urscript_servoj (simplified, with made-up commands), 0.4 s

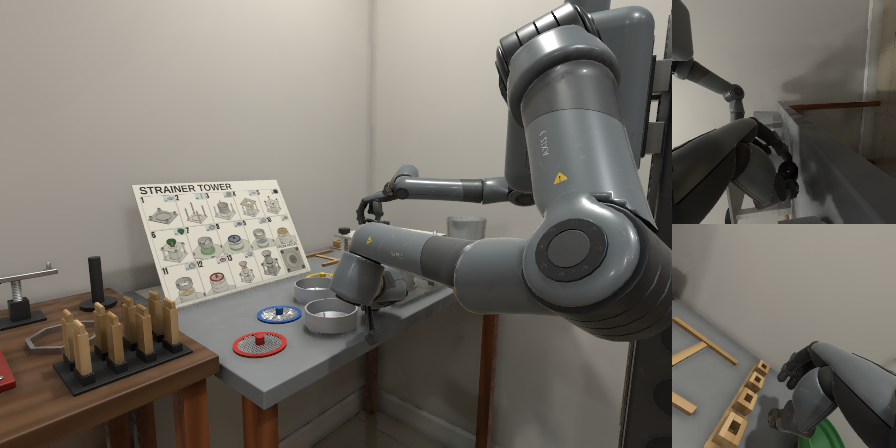R joints 22 44 -22 85 20 -47 37, 698 -375 106, 24 -4 -97, 96 -12 24, 38, tips 16 20 123, 26 74 125, 6 74 125, -13 40 66. L joints -24 41 -16 127 94 -49 -132, 371 106 25, 67 -47 -58, 45 87 -18, 14, tips 17 -25 123, 25 -67 125, 6 -45 66, -13 -42 59. Torso joints 673. Base. Camera -35 775 312, 60 -79 -15, -80 -61 0
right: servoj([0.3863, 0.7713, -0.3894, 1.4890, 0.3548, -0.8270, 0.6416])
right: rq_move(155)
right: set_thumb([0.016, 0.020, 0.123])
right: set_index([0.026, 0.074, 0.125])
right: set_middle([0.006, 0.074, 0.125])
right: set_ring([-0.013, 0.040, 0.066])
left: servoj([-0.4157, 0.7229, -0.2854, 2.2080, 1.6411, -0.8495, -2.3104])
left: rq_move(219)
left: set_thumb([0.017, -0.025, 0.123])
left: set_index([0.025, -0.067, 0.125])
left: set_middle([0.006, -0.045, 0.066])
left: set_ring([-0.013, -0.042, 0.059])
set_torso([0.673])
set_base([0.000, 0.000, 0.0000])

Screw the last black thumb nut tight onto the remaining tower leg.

right: rq_move(156)
right: set_thumb([0.016, 0.019, 0.123])
left: servoj([-0.4134, 0.7181, -0.2890, 2.1957, 1.6442, -0.8503, -2.3221])
left: rq_move(255)
left: set_thumb([0.018, -0.030, 0.123])
left: set_index([0.024, -0.062, 0.124])
left: set_middle([0.006, -0.045, 0.067])
set_base([0.000, 0.000, -0.0001])
